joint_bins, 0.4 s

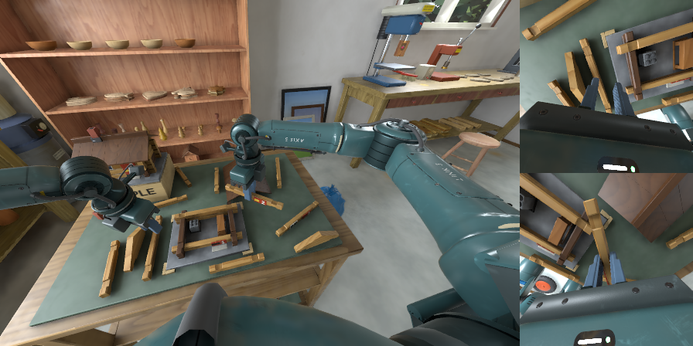R joints 86 26 -88 93 -94 91 17, 472 -83 110, -1 0 -100, 76 -65 0, 14. L joints 108 50 -119 116 -92 63 35, 435 194 94, 15 -9 -98, -50 -87 0, 27. Torso joints 362. Base. Camera 112 -21 499, 74 -19 -64, -25 -97 0

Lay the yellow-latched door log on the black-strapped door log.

128 96 126 134 127 129 106 21 141 160 114 145 116 137 172 63 127 128 128 128
